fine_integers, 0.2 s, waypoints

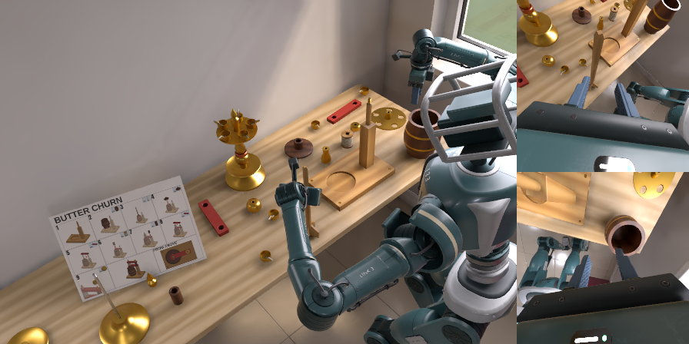R 381 -359 1081, 0 0 -100, 30 -96 0, 45. L 407 209 1072, 29 -64 -71, -91 -42 1, 46. Base. Camera -247 956 2141, 54 -48 -70, -74 -67 -11
38140,-35908,108094,-31048,-4691,-64,4484,40660,20881,107240,21693,-13806,8932,4584,0,0,0

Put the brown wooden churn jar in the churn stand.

38087,-35895,108127,-31053,-4690,-79,4484,40611,20866,107271,21688,-13809,8939,4584,564,-900,47
